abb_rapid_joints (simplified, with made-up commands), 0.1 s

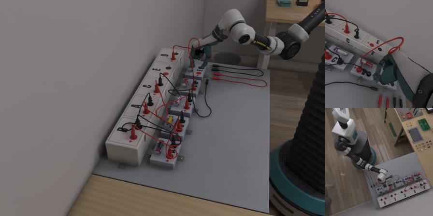R joints 42 12 81 -13 -87 47, 623 -383 933, 16 7 -98, 61 -79 4, 12, tips 15 29 125, 15 67 126, 6 44 74, -10 40 66, -22 39 60. Torso joints 314. Base. Camera 1333 447 1576, -42 -66 -63, -84 55 -2
MoveAbsJ [42.4,11.8,81.2,-13.1,-86.6,47.4], v10, fine, tool0;
g_MoveTo 11.6;
Set_thumb [15.2,28.7,124.6];
Set_index [15.3,67.1,126.1];
Set_middle [6.0,43.6,74.4];
Set_ring [-9.8,40.2,66.4];
Set_little [-21.6,39.1,59.8];
Set_torso [314.2];
Set_base [0.0,0.0,0.0];

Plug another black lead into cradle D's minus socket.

MoveAbsJ [48.7,6.8,65.3,-23.3,-84.4,40.2], v800, fine, tool0;
g_MoveTo 12.1;
Set_thumb [15.3,28.4,124.7];
Set_index [15.0,67.4,126.1];
Set_middle [5.8,43.6,73.9];
Set_ring [-9.9,40.2,66.5];
Set_little [-21.1,39.4,59.5];
Set_base [-0.1,0.0,0.0];
